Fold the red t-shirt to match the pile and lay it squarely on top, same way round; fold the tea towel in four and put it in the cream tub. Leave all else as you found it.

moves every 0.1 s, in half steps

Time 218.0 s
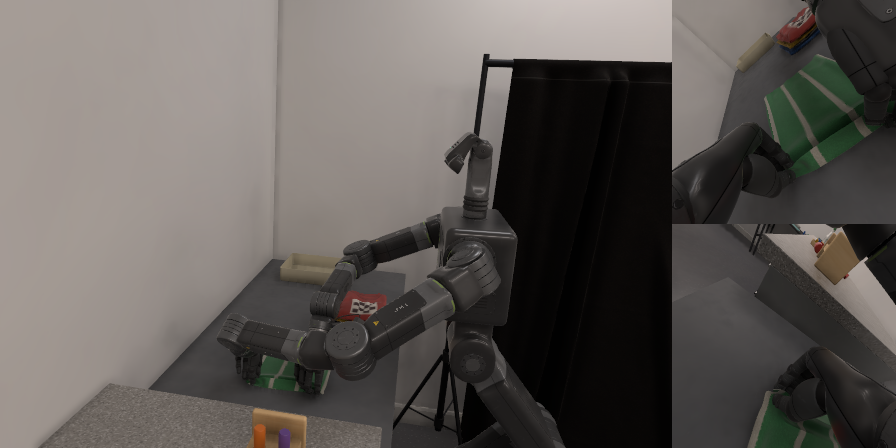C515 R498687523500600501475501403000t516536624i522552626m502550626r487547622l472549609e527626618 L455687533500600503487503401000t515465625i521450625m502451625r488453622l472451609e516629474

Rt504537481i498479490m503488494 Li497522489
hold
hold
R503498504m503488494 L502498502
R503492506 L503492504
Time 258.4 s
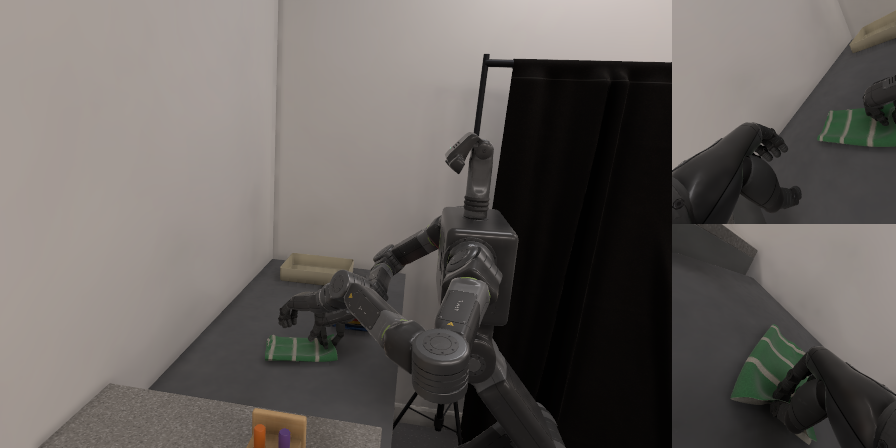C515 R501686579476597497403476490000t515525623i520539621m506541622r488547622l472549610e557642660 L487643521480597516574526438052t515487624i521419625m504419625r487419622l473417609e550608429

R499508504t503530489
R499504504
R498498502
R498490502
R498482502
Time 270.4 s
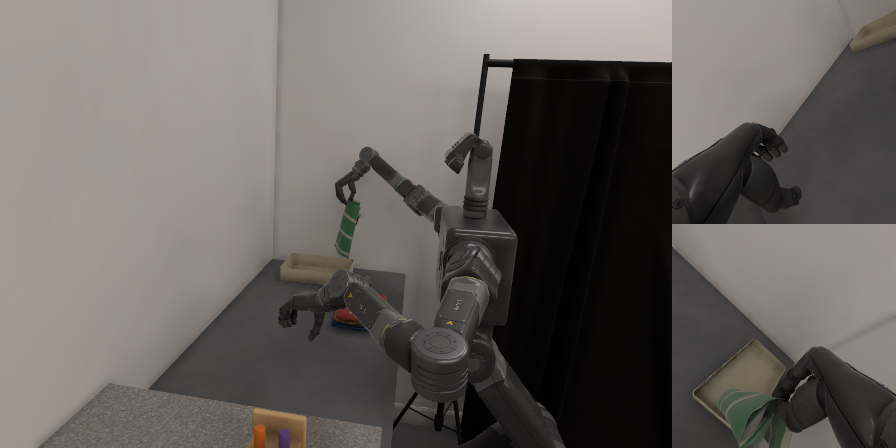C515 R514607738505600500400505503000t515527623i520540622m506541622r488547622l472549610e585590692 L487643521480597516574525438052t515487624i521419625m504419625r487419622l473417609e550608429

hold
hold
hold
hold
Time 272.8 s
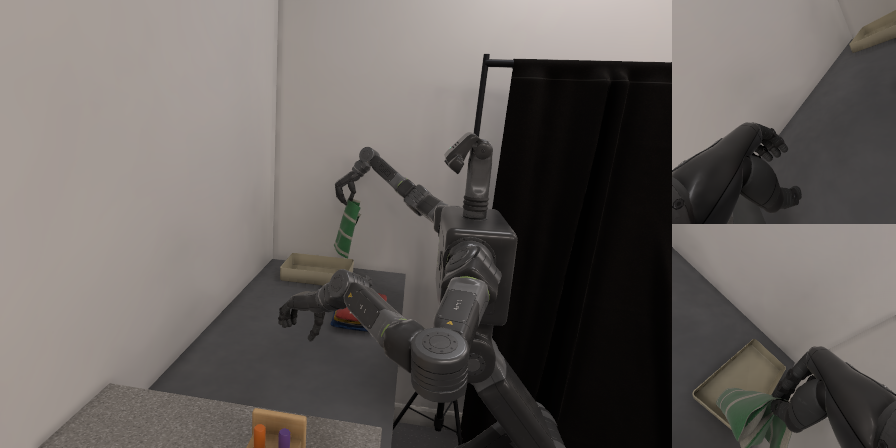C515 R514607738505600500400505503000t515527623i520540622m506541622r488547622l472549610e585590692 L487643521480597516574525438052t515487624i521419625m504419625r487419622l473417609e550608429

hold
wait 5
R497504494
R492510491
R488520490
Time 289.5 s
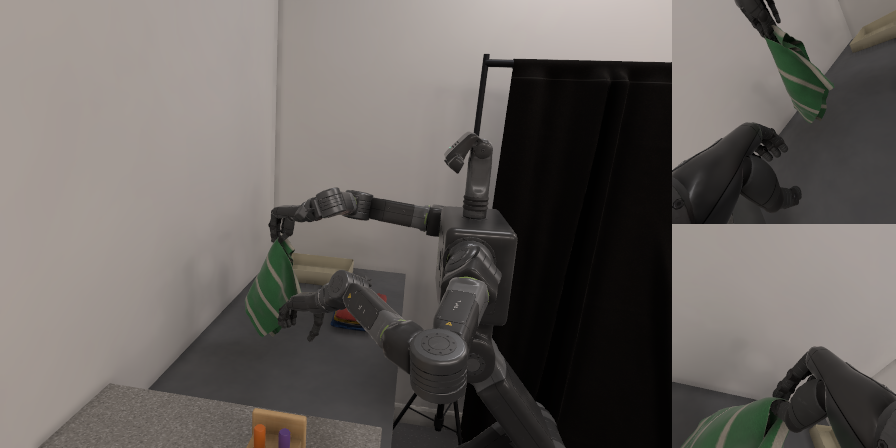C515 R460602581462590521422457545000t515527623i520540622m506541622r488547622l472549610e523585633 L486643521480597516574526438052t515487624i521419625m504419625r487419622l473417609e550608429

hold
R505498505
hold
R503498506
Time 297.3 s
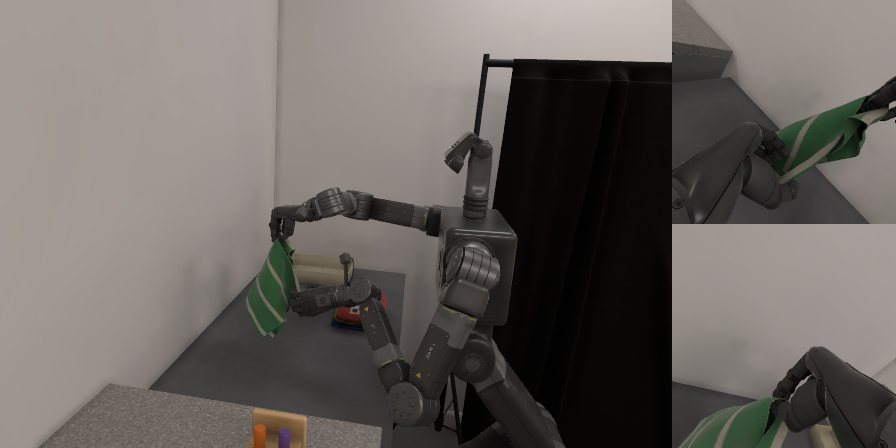C515 R460602581462590521422457545000t515527623i520540622m506541622r488547622l472549610e523586633 L483639571459526587586479547036t515479624i521428625m504428625r488427622l472425609e554667484

L491504526
L490506524
L493504526
L494504523
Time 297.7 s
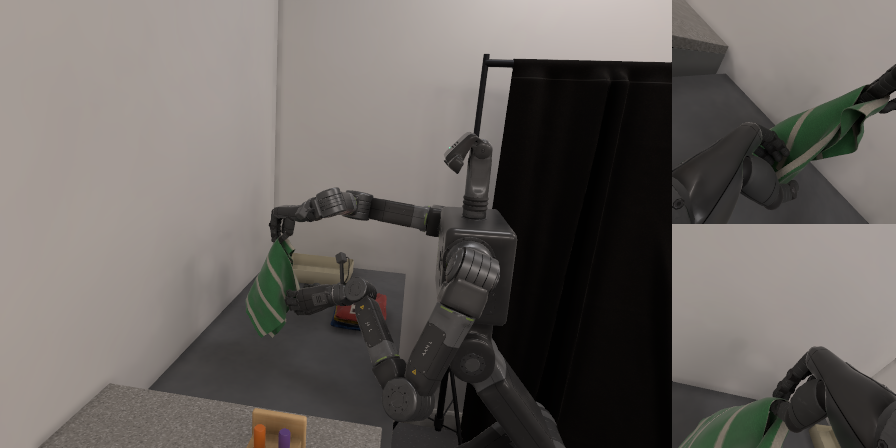C515 R460602581462590521422457545000t515527623i520540622m506541622r488547622l472549610e523586633 L480640576459526587586479547036t515479624i521428625m504428625r488427622l472425609e552667489

L493504520
L496502513
L498502509
hold
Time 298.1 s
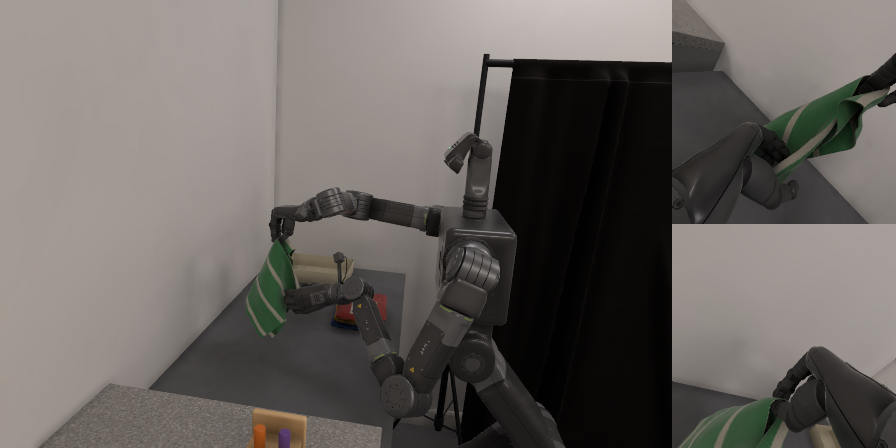C515 R460602581462590521422457545000t515527623i520540622m506541622r488547622l472549610e523586633 L479641580459526587586479547036t515479624i521428625m504428625r488427622l472425609e551667491

L500498502
hold
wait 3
Lt500496500i500505500m500504500r500506500l500505500
hold
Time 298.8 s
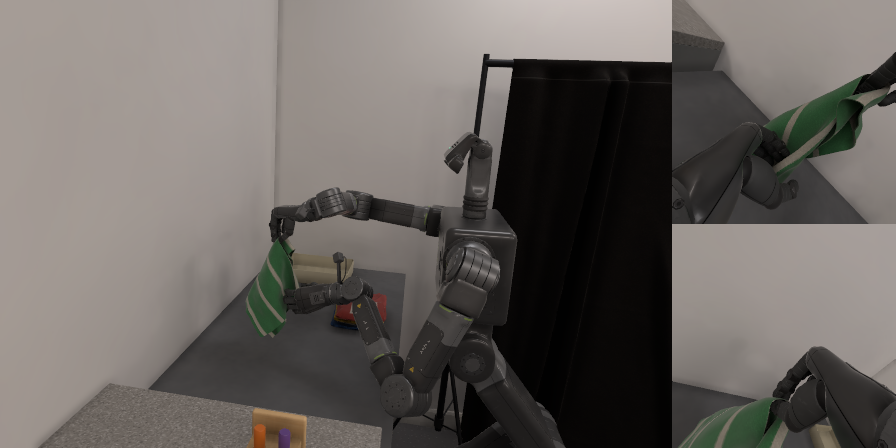C515 R460602581462590521422457545000t515527623i520540622m506541622r488547622l472549610e523586633 L478642580459526587586479547032t515477624i521430626m504430625r488430622l472427609e551667492

Lt500496500i500506500m500504500r500506500l500505500
Lt500496500i500506500m500504500r500506500l500505500
Li500506500m500504500r500506500l500505500
Lt500497500i500506500m500504500r500506500l500505500
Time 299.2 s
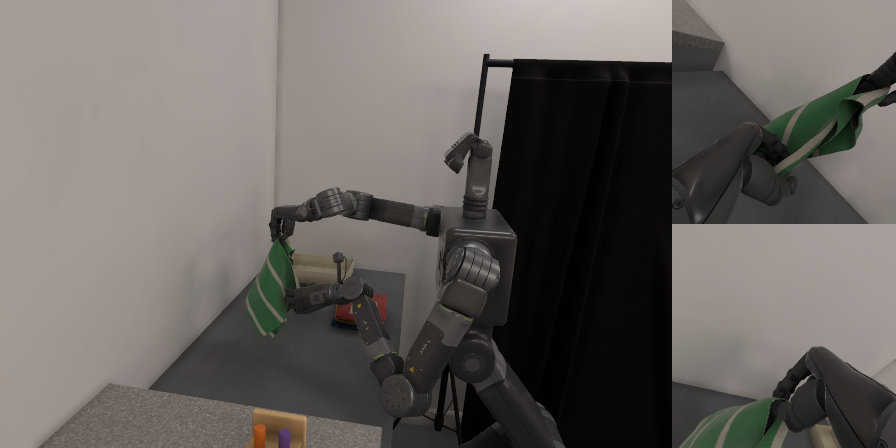C515 R460602581462590521422457545000t515527623i520540622m506541622r488547622l472549610e523586634 L478642580459526587586479547022t515473624i521437626m504435625r488438622l472434609e551667492

Lt500496500i500506500m500504500r500506500l500505500
Lt500496500i500506500m500504500r500506500l500505500
Lt500496500i500506500m500505500r500506500l500505500
Lt500496500i500506499m500505500r500506500l500505500
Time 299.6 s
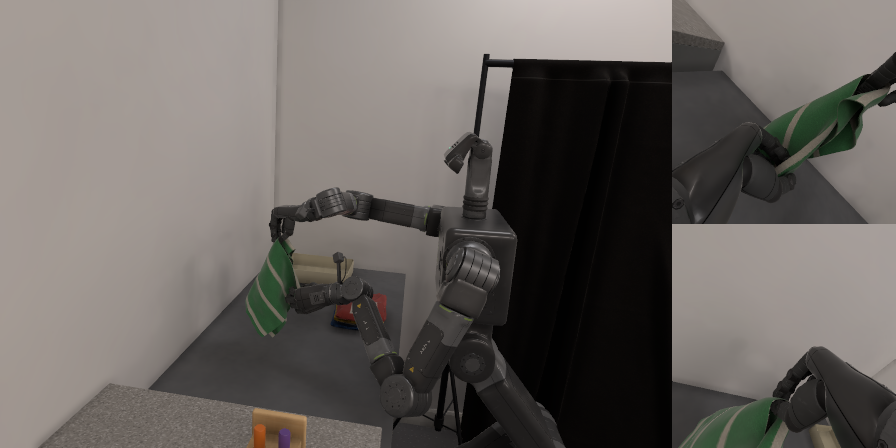C515 R460602581462590521422457545000t515527623i520540622m506541622r488547622l472549610e523586634 L478642580459526587586479547011t515468624i521445626m504440625r487445622l472440609e551667492

Lt500496500i500506499m500505500r500506500l500506500
Lt500496500i500506499m500505500r500506499l500506500
Lt500496500m500505500r500505499l501506500
Lt500495500i500504499m500505500l501506500
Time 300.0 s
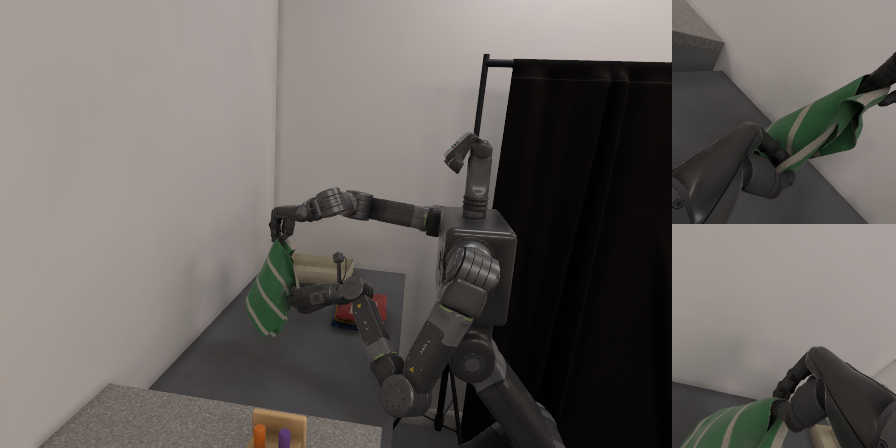C515 R460602581462590521422457545000t515527623i520540622m506541622r488547622l472549610e523586634 L478642580459526587586479547001t515465625i521450625m504446625r487452621l472447609e551667492

Lt500495500m500505500r500502500
Lt500494500m500505500l500503500
Lt500497499m500506499
Lt501483494i499507497m500505497
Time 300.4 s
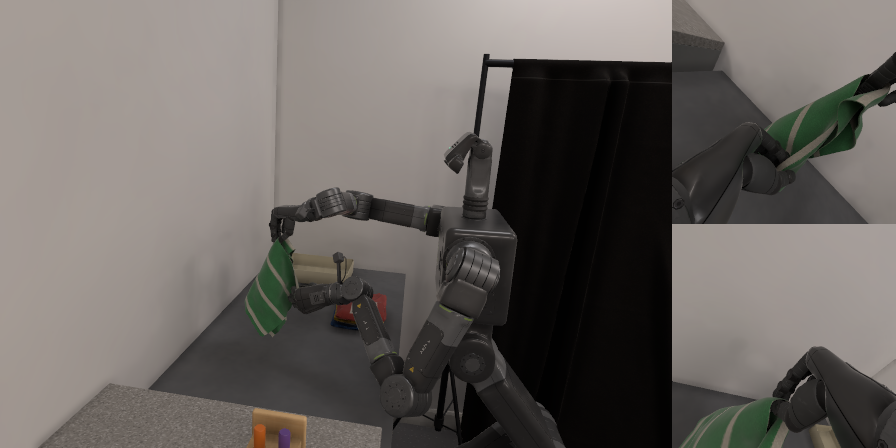C515 R460602581462590521422457545000t515527623i520540622m506541622r488547622l472549610e523586634 L478642580459526587586479547000t515465626i521449625m504450626r487453621l472451610e551667492

Lt503469487i498515494m501508495
Lt505459479i498521490m501510493
hold
hold
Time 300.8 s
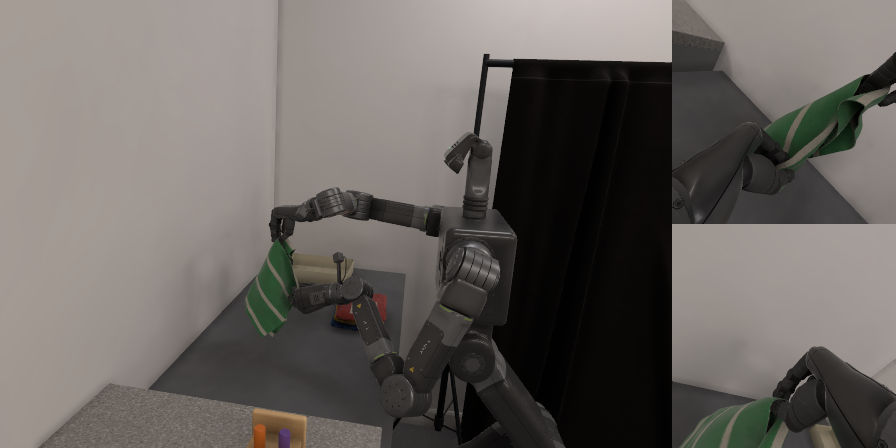C515 R460602581462590521422457545000t515527623i520540622m506541622r488547622l472549610e523586634 L478642580459526587586479547000t515462625i520449626m504450625r487453621l472451610e551667492

Lm501510495
hold
hold
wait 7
R505498503500496500500 L501492494494502501500
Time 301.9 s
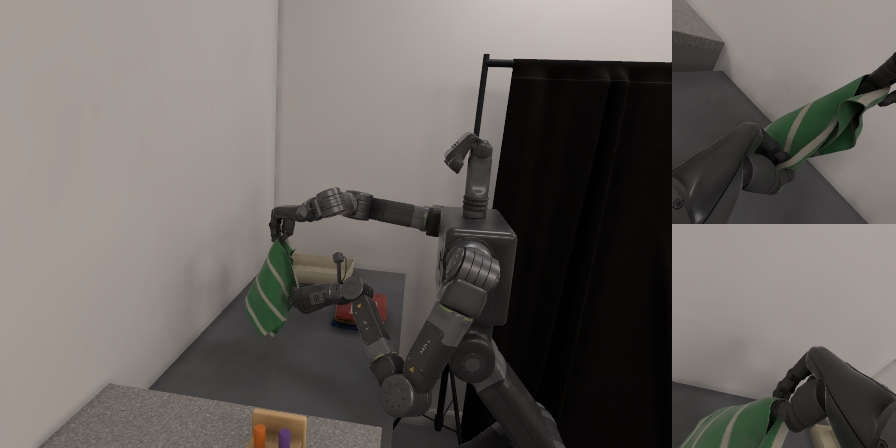C515 R460602581462590521422457545000t515527623i520540622m506541622r488547622l472549610e523586634 L478642580459526587586479547000t515462625i521449626m504450625r487453621l472451610e551667492

R506498509500494500500e505494515 L499486486491506504500
R507498515500490498500e511486528 L496480476485510505500e464476462
R509498517499488496500e512488532 L493478471479514506500
R509498515499486496500e515490536 L490472467475514507500
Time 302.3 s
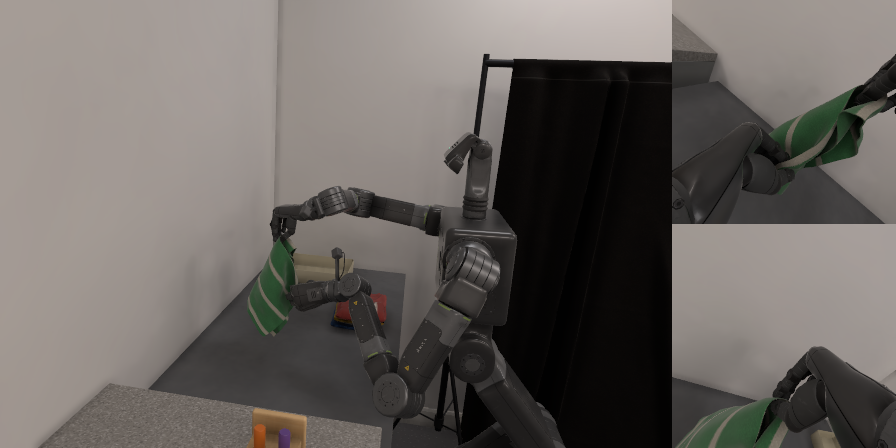C515 R461602584462591519418458540000t515527623i520540622m506541622r488547622l472549610e525584639 L477639576463534586589487543000t515462625i521449626m504450625r487453621l472451610e545663485

R508502513499486496500e512502530 L492474467475514507500
R508500513497486496500e512506530 L492472467477514506500
R508506513497486494500e511510528 L492478469477516506500
R506498511497486496500 L490472469475514507500
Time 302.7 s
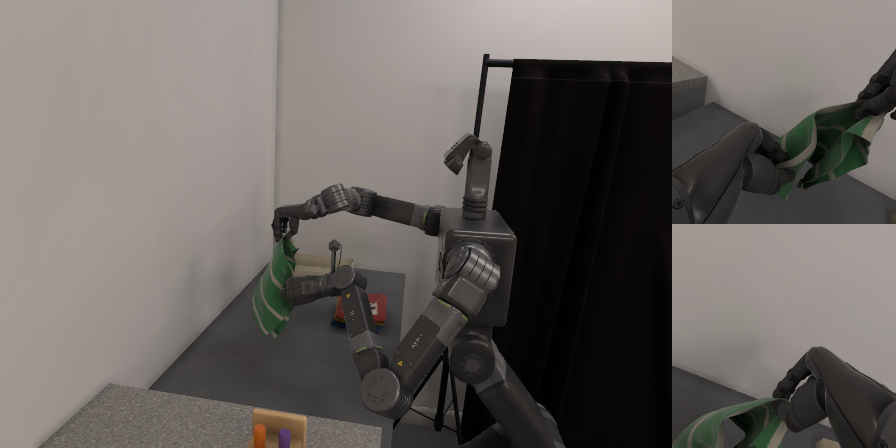C515 R462603586463592514413461531000t515527623i520540622m506541622r488547622l472549610e527585645 L475635569470548583594498535000t515462625i521449626m504450625r487453621l472451610e537655476

R508500509499486496500 L490472469475514507500
R507504507499486496500 L491478471475514507500
R507504507497484496500 L491476471477516506500
R507504505497484496500 L488476470477514506500
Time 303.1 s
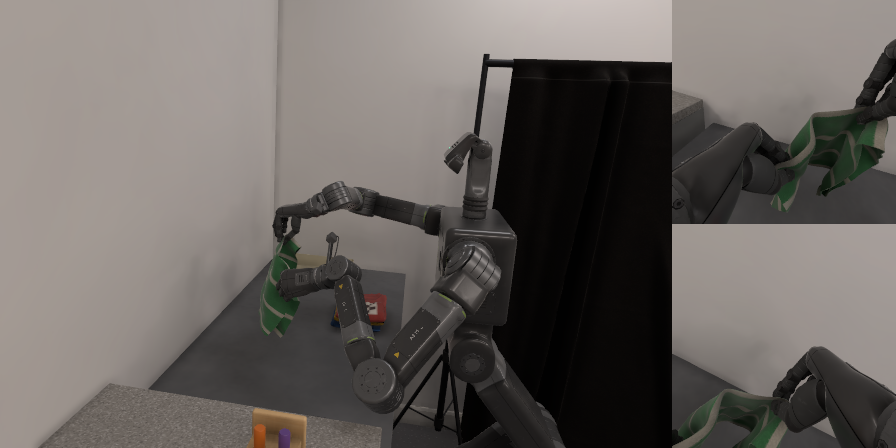C515 R463604587465593510410463524000t515527623i520540622m506541622r488547622l472549610e529586650 L474631563475559577596506526000t515462625i521449626m504450625r487453621l472451610e531645468

R507502505499486496500 L488476470477514506500
R505502503499486496500 L491478473475514507500
R505504503497486496500e509516517 L491476473475514507500
R505504503497488496500 L491478471475516507500
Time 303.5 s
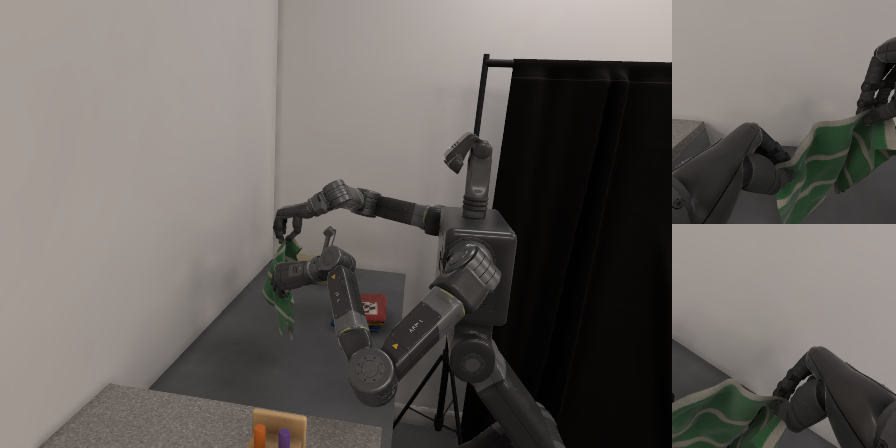C515 R464605588467594505407467513000t515527623i520540622m506541622r488547622l472549610e531588654 L471626555480572566598515513000t515462625i521449626m504450625r487453621l472451610e527636462

R506504501499490496500 L491478471477516506500
R506504497499490496500 L491478473477514506500
R505504495499490496500 L491478473477514506500
R503504495499492496500 L489480474477514506500
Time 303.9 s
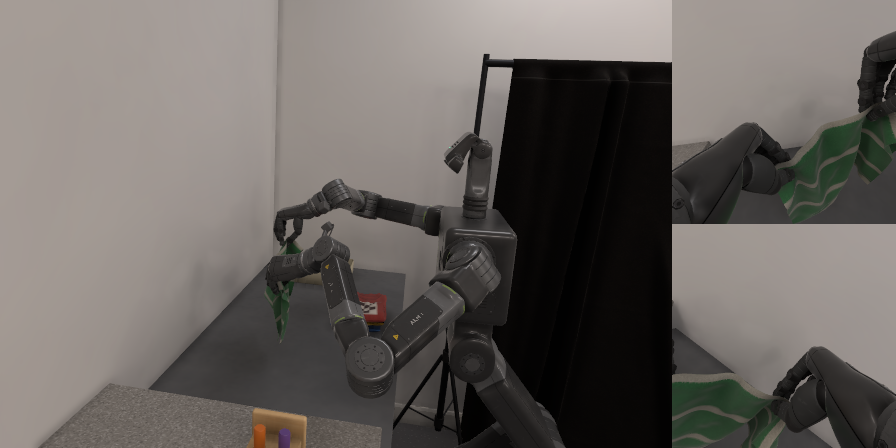C515 R464607587469595502405469506000t515527623i520540622m506541622r488547622l472549610e532590656 L469623549484582555598520499000t515462625i521449626m504450625r487453621l472451610e525628458

R505506493501492496500 L489480474477514506500
R504506491501492496500 L489478476475514507500
R504506489499490496500 L489480476475514507500i498523489
R504506487499490496500 L489480476475514507500
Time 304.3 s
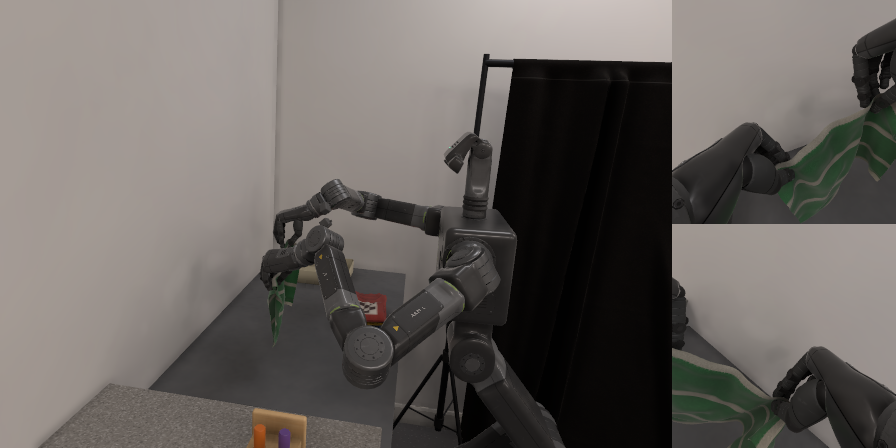C515 R465608585472596500404472500000t515527623i520540622m506541622r488547622l472549610e532590656 L466619543485590541596523485000t515462625i521449626m504450625r487453621l472451610e523621455

R503508485499492496500 L489482476477514506500
R503508483499492496500 L489480476477514506500m501511495
R503508481499492496500 L489482476475514507500
R503508481501492496500 L489482476475514509500
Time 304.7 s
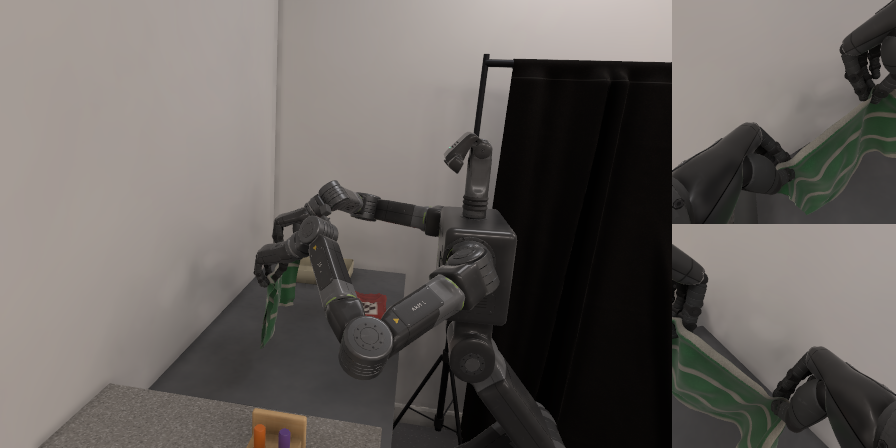C515 R465610581476597499403476494000t515527623i520540622m506541622r488547622l472549610e531591654 L463616537485595526593523472000t516462625i521448626m502452625r487453621l472451610e521615454

R501508482501492496500 L490482478477514506500t504461480
R501506482499492496500 L490484479479512506500
R503506483500492498500 L491486483483510505500
R504504489500494498500 L494490489487508505500m503510495
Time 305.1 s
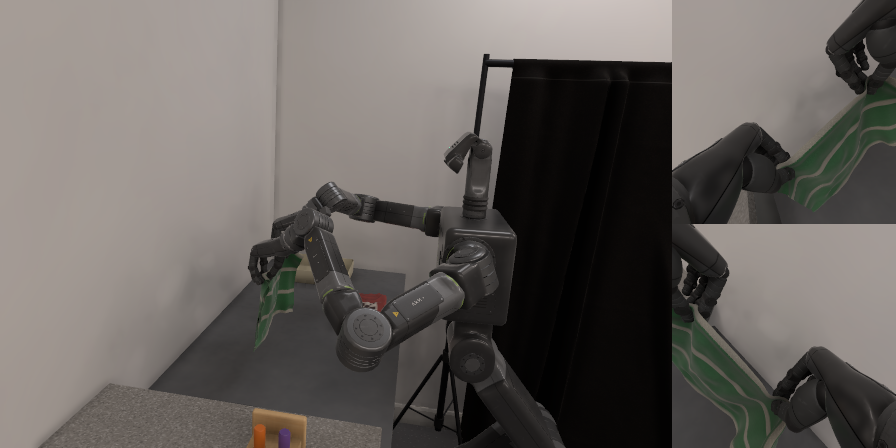C515 R465612577478598498403478489000t515527623i520540622m506541622r488547622l472549610e530592652 L461614532482598513589522460000t516461625i522448626m502452625r487453621l472451610e520611454

R503502493 L499492492490506502500t504461479i497524488
R502500498 L501494496494504501500
hold
hold
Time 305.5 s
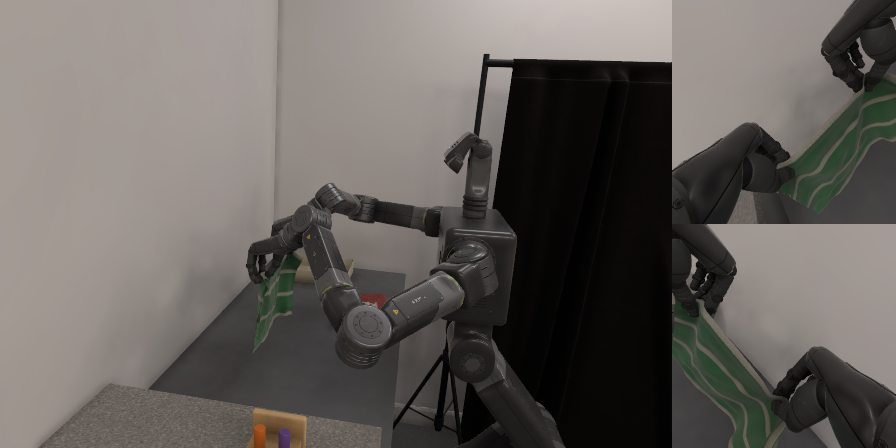C515 R465613576479598497403479488000t515527623i520540622m506541622r488547622l472549610e530592651 L460613530482598509587520456000t516461625i522447626m502453625r487453621l472451610e520610454

hold
hold
hold
hold
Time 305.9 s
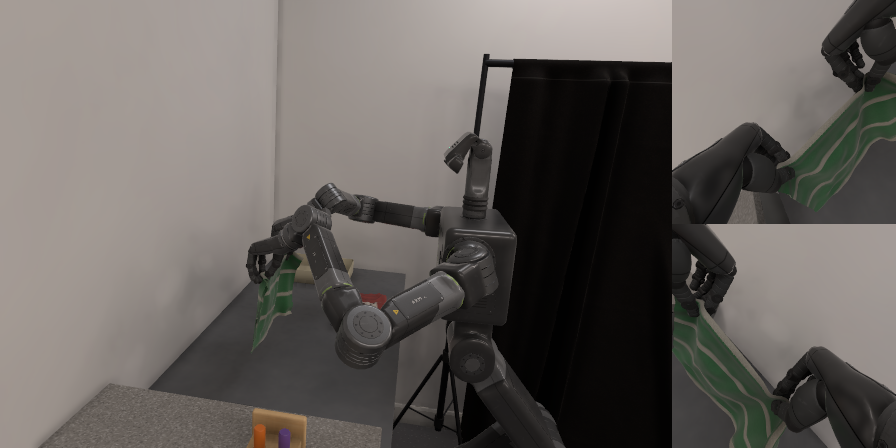C515 R465613576479598497403479488000t515527623i520540622m506541622r488547622l472549610e530592651 L460613530482598509587520456000t516461625i522447626m502453625r487453621l472451610e520610453

hold
hold
hold
hold
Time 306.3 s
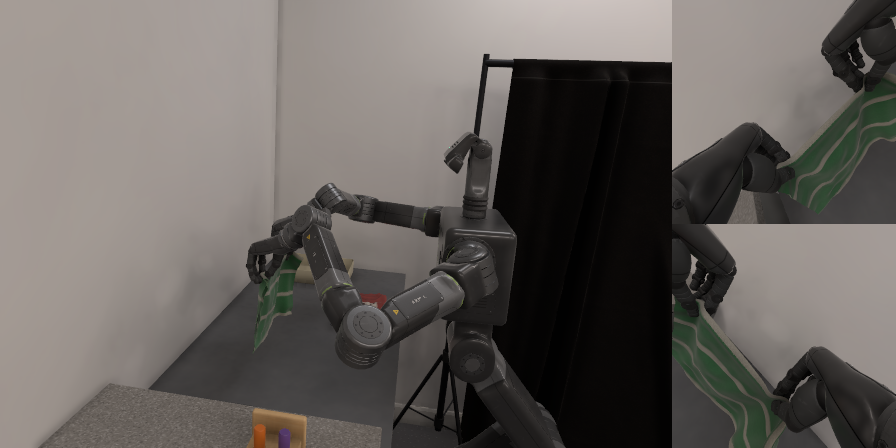C515 R465613576479598497403479488000t515527623i520540622m506541622r488547622l472549610e530592651 L460613530482598509588520456000t516461625i522447626m502453625r487453621l472451610e520610453

hold
hold
hold
hold
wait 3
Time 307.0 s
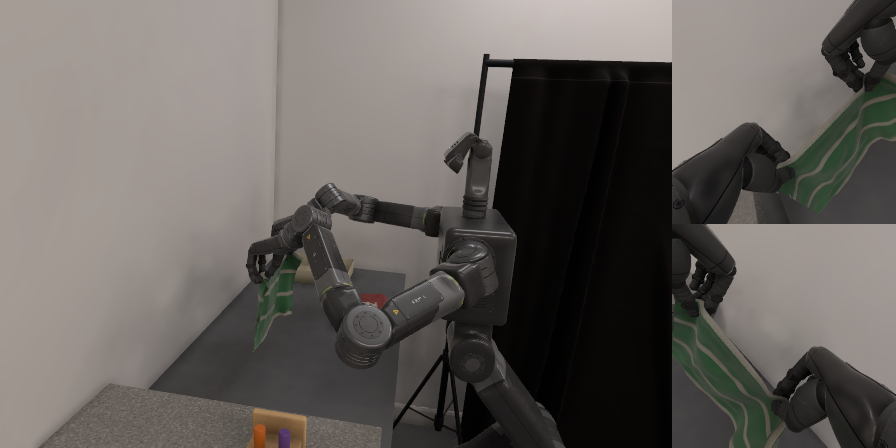C515 R465613576479598497403479488000t515527623i520540622m506541622r488547622l472549610e530592651 L460613530482598509588520456000t516461625i522447626m502453625r487453621l472451610e520610453

hold
hold
hold
hold
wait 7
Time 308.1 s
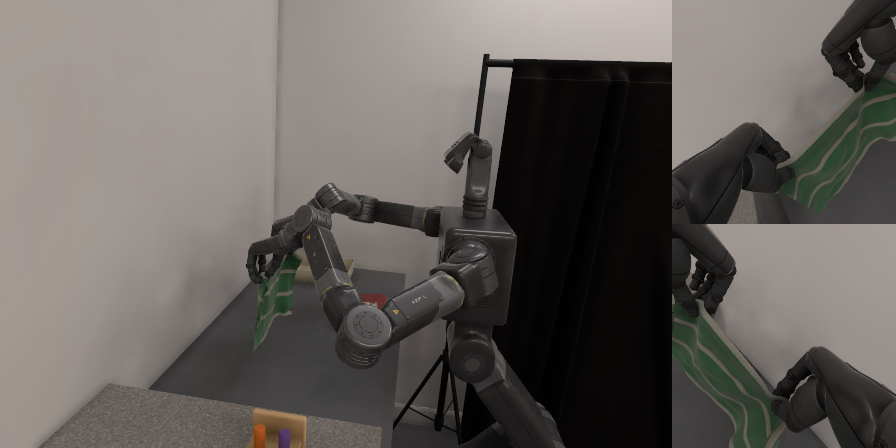C515 R465613576479598497403479488000t515527623i520540622m506541622r488547622l472549610e530592651 L460613530482598509588520456000t516460625i522447626m502453625r487453621l472451610e520610453

hold
hold
hold
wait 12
R495506507 L495506505
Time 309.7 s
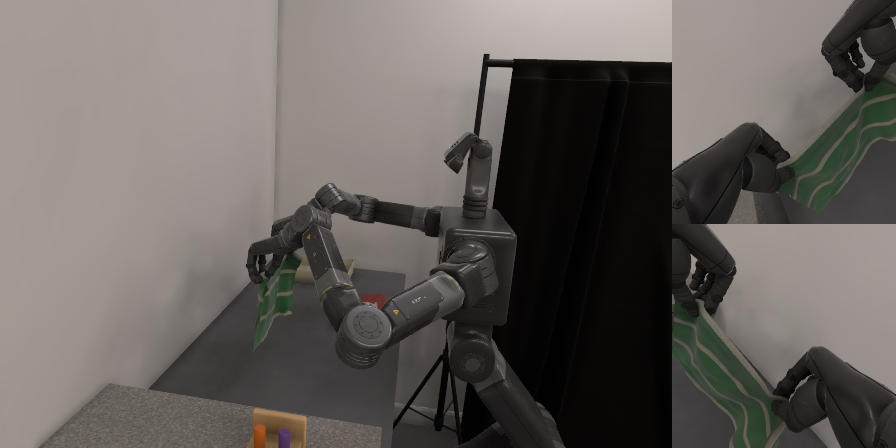C515 R465613576479598497403479488000t515527623i520540622m506541622r488547622l472549610e530592651 L460613531482598509587520456000t516460625i522447626m502453625r487453621l472451610e520610453

R488516510 L486516511
R481528516 L479528518
R477534517 L477534521
R479538516 L481536518
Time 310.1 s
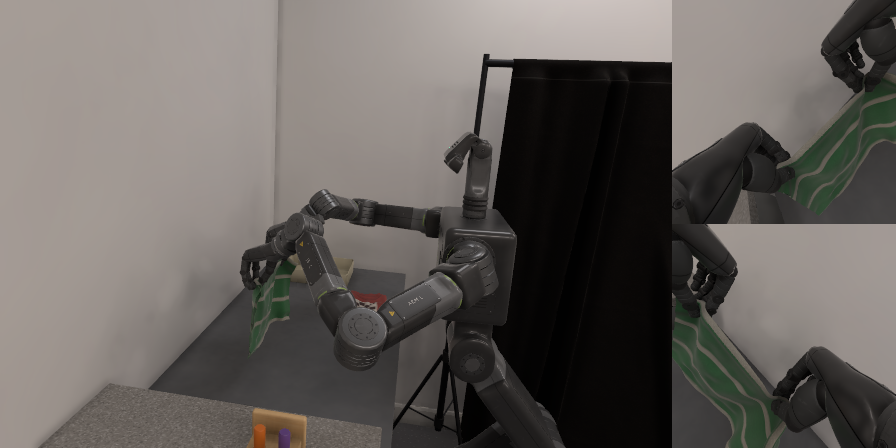C515 R460620579479598497403479488000t515528623i520540622m506541622r488547622l472549610e530596652 L455620534482598509588520456000t516460625i522447626m502453625r487453621l472451610e519612456

R486538513 L486538515e499514506
R492536510 L492536512e502512502
R496536509 L496534509
R499534504 L499534506
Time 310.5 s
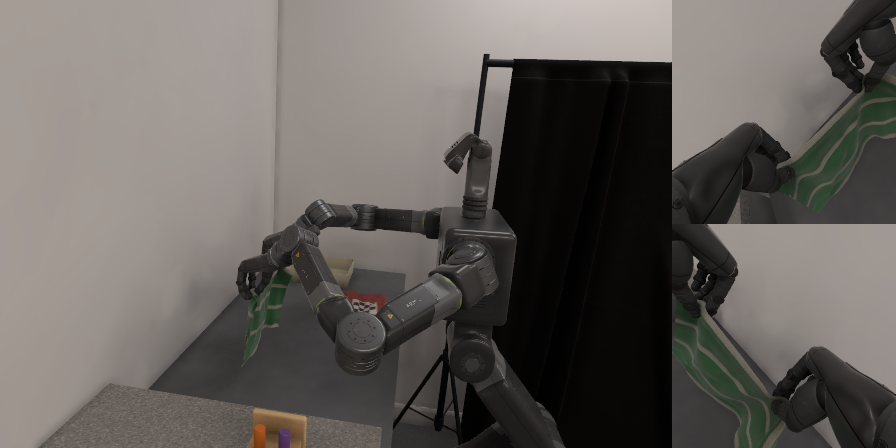C515 R458628580479598497403479488000t515528623i520540622m506541622r488547622l472549610e531600653 L453627536482598509588520456000t516460625i522447626m502453625r487453621l472451610e519615457

R503536504 L503536504
R510534498e505514505 L510534500
R520534496 L520532496
R527530493 L529532493
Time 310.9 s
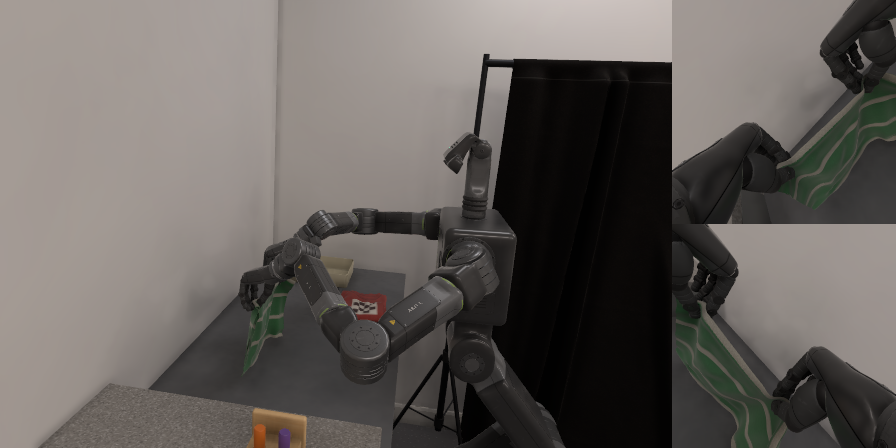C515 R460635580479598497403479488000t515528623i520540622m506541622r488547622l472549610e532604654 L455635535482598509587520456000t516460625i522447626m502453625r487453621l472451610e521619456

R535532491 L535532489
R537532489 L537530489
R535530489 L535530491
R533528490500498498500 L533528492
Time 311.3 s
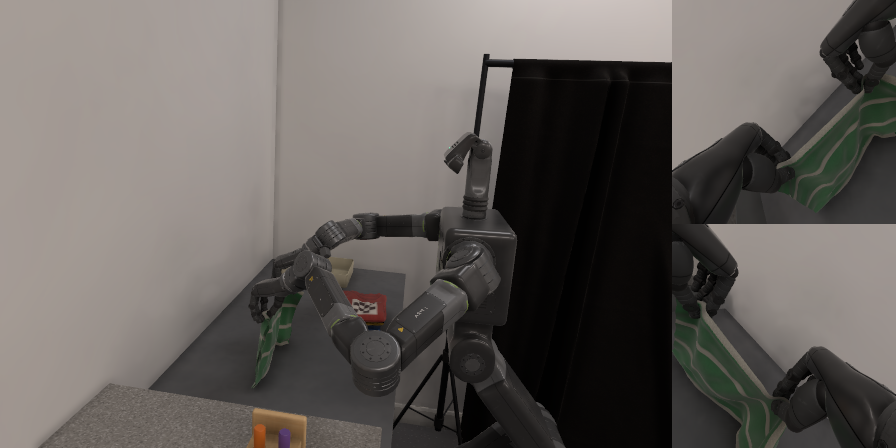C515 R466641578479598497403479488000t515528623i520540622m506541622r488547622l472549610e533609654 L462641533482598509587521456000t516460625i522447626m502453625r487453621l472451610e527622451

R533528490 L531528490
R533528490500500498500 L533528490500500498500
R535526489 L535526489
R535524489500500498500e504512501 L535524489498500498500
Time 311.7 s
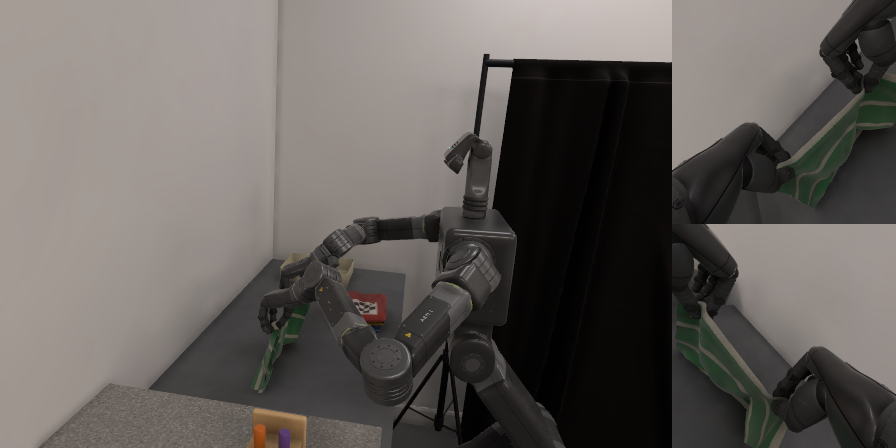C515 R474648575480598497403480487000t515528623i520540622m506541622r488547622l472549610e535613655 L469648531482598509588520456000t516460625i522447626m502453625r487453621l472451610e532623447

R535526489e502508498 L535524489498500498500
R535526489502500498500e502512498 L535526489
R535524489 L535526489500500498500
R535524489500500498500 L535524489
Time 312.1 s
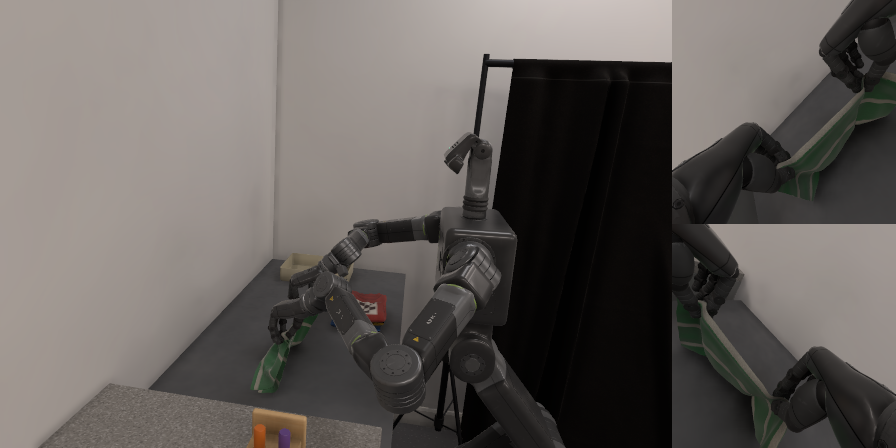C515 R481654573482598498403481487000t515528623i520540622m506541622r488547622l472549610e535615654 L476654528483598508588518456000t516460625i522447626m502453625r487453621l472451610e537624443

R535526489500500498500 L535524489500500498500
R535526489 L535524489498500498500
R535526489 L535524489
R535526489500500498500 L535526489498500498500
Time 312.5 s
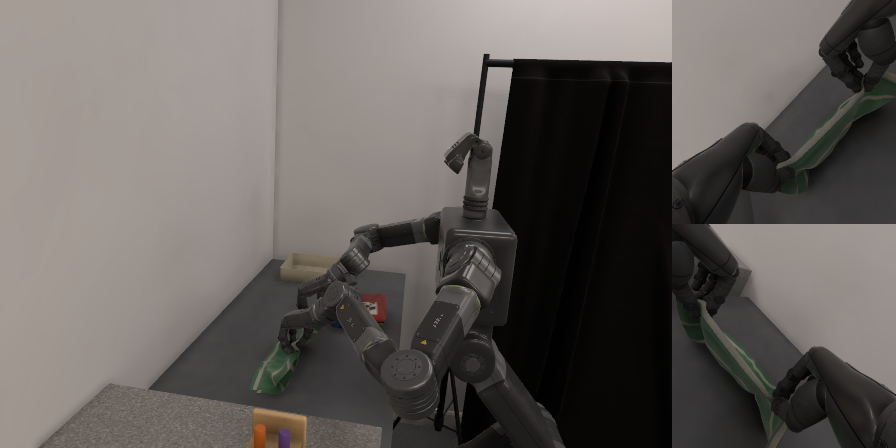C515 R488660571483598497402482487000t515528623i520540622m506541622r488547622l472549610e536620653 L483659526484598507588517456000t516460625i522447626m502453625r487453621l472451610e542624439

R535526489501500496500 L535526489499500496500
R535524489 L535526489
R535526489500500498500e503514493 L535526489500500498500
R533526490500500498500 L535526491497502496500
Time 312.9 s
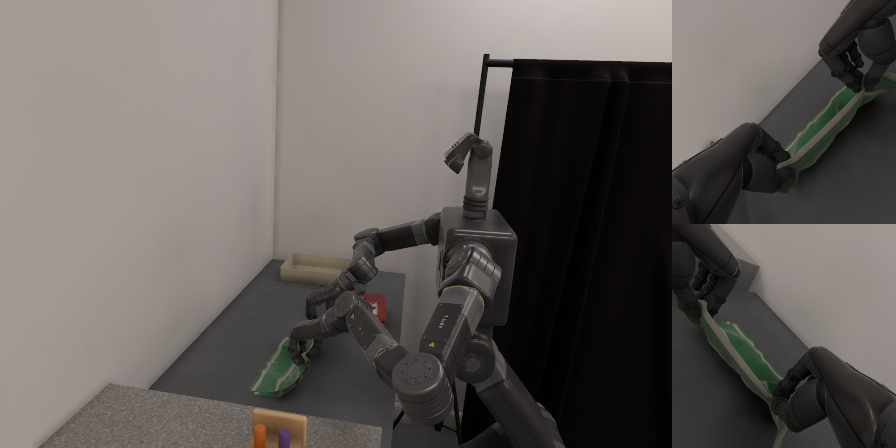C515 R494665568484599498402484487000t515528623i520540622m506541622r488547622l472549610e537624652 L490665523486599507589515456000t516460625i522447626m502453625r487453621l472451610e547624436

R533526490499500496500 L533526492
R535528489 L533526492498500498500
R533526490500500498500 L533526490498500498500
R533526492502500498500 L533526492499500496500
